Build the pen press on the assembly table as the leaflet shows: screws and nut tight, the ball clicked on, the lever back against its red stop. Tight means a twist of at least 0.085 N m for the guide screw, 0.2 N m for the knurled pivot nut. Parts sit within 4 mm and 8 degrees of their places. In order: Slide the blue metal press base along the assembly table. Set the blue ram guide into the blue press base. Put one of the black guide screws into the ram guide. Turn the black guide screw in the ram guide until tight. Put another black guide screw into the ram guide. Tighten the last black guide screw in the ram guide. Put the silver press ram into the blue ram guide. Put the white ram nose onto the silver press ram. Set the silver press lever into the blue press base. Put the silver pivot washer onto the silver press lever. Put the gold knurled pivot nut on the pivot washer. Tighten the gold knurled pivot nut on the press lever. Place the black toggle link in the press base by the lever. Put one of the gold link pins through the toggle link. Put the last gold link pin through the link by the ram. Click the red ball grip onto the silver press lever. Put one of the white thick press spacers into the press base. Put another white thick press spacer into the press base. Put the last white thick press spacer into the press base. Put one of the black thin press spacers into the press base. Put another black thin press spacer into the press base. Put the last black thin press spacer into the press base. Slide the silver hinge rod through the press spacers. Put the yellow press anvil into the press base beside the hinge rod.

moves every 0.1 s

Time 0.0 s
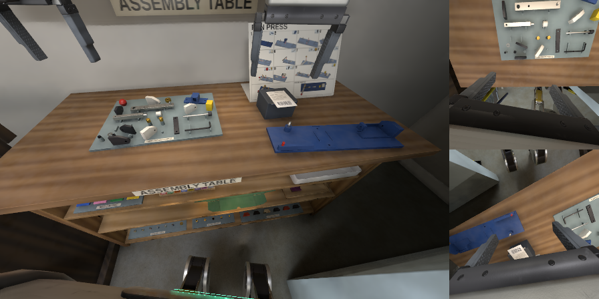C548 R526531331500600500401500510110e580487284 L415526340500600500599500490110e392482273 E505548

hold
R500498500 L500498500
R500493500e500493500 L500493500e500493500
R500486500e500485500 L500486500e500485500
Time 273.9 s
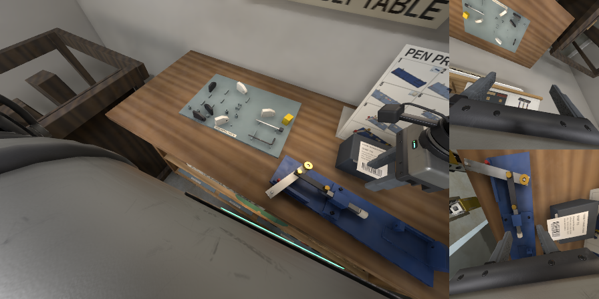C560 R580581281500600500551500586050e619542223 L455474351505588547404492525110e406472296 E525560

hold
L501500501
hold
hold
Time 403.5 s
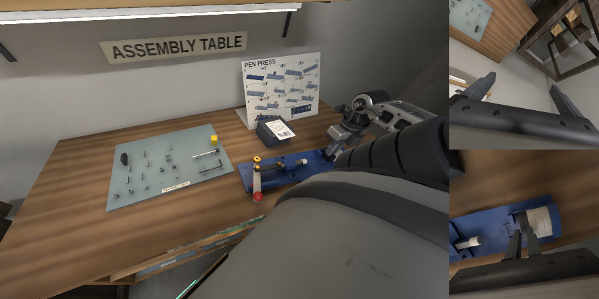C548 R599609346503600501598496522013e609549274 L375476248460588525435492425110e402475180 E461548

hold
hold
R497488499
R492478497500498500520
R476483489500491500500e501498494
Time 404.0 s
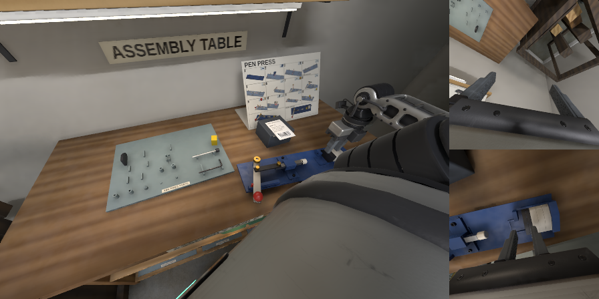C548 R596603345503600502597496525033e610547274 L375476248460588525435492425110e402475180 E461548

R460494481500485500500e500502492
R453499477499482500500e500501494
R451500476499481500500e501499497
R450501477500481500500e500498504
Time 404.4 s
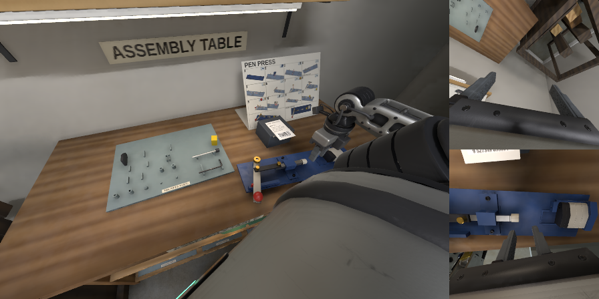C548 R575603335503600502586496550033e610547271 L375476248460588525435492425110e402475180 E461548

R449501480500482500500e500497513
R448500489499482501500e499494529
R447500499499483501500e495493545
R448500511500485501500e489484559
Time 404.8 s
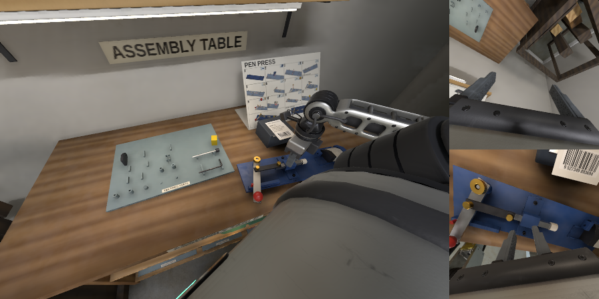C548 R552603332503600503570496571033e609545284 L375476248460588525435492425110e402475180 E461548

R451500521500486500500e482468569
R453500526500487500500e473464569
R452500528500488501500e465472561
R452500529500489501500
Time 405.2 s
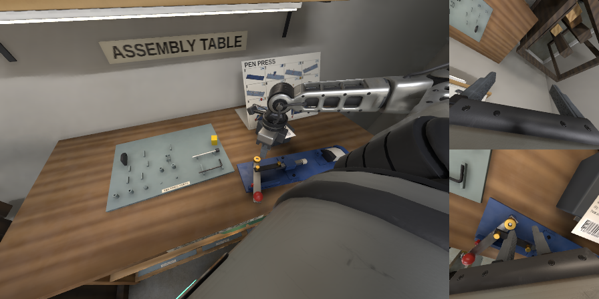C548 R531603343502600503555496583033e597532313 L375476248460588525435492425110e402475180 E461548

R453500530500489501500
R454500530500489501500
R454500530500489501500
R455500529500488501500
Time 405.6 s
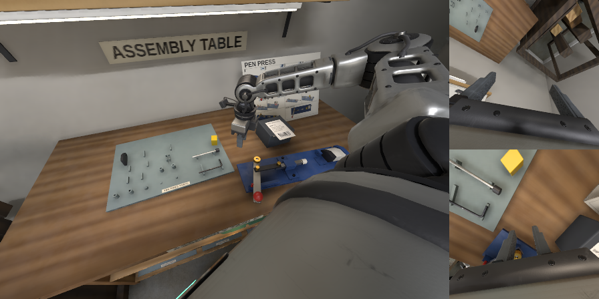C548 R510603357501600503540497592033e577525332 L375476248460588525435492425110e402475180 E461548

R456499528501489501500
R463499524501491500500
R472500518500493500500
R485500510500496501500
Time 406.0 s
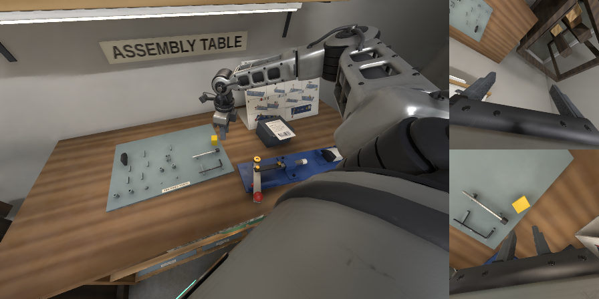C548 R496603366501600503528497596033e560524340 L375476248460588525435492425110e402475180 E461548

R496500503
hold
hold
B500500501
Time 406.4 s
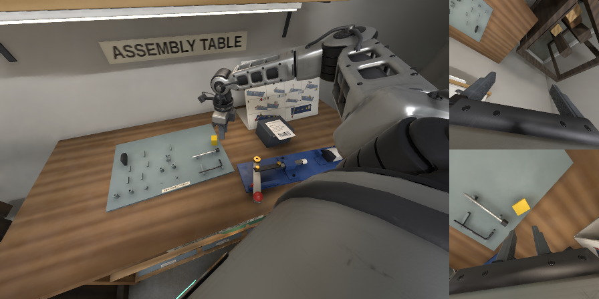C548 R496603366500600503527497596033e559524340 L375476248460588525435492425110e402475180 E461548

B500500509
B500500524
R499500500 B500500540
R498499500 L499500498 B500500553
